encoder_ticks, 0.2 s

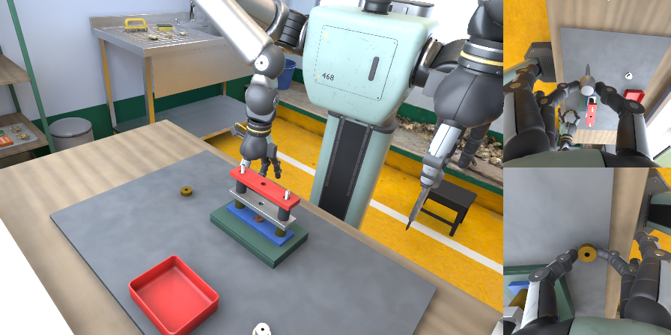R joints 117 21 -122 126 -59 8 15, 402 -91 33, 0 0 -100, -100 10 0, 27, tips 0 -23 145, 23 77 145, 0 22 147, -23 78 145. L joints 152 33 -140 98 -76 46 -48, 514 290 295, 0 -1 -100, 99 -10 1, 20, tips 0 20 144, 23 -78 145, 0 -18 146, -23 -78 145. Torso joints 673. Base. Camera 997 300 532, -70 -47 -54, -60 80 8
3376,2291,662,3476,1377,2144,2221,27,0,-23,145,23,77,145,0,22,147,-23,78,145,3780,2427,455,3166,1178,2577,1505,20,0,20,144,23,-78,145,0,-18,146,-23,-78,145,673,0,0,2048

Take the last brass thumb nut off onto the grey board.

3379,2293,664,3477,1376,2148,2221,28,0,-24,145,23,79,144,0,22,147,-23,80,144,3780,2427,455,3165,1178,2577,1504,5,0,8,140,23,-79,145,0,1,139,-23,-79,145,673,0,0,2048
